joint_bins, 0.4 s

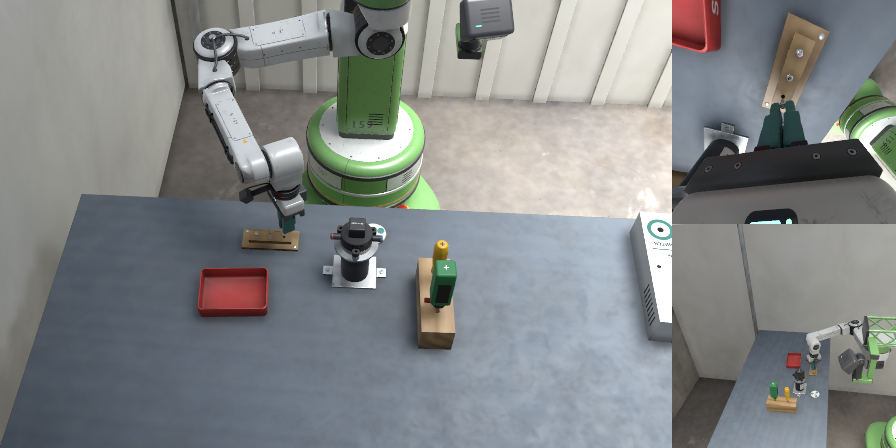R joints 84 85 -98 110 -97 85 87, 685 -191 919, 0 0 -100, -87 -50 0, 8. Torso joints 413. Base. Camera 1807 -57 2344, -62 -1 -78, -4 100 2

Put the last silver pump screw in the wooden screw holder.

128 127 127 127 127 127 127 0 128 128 128 128
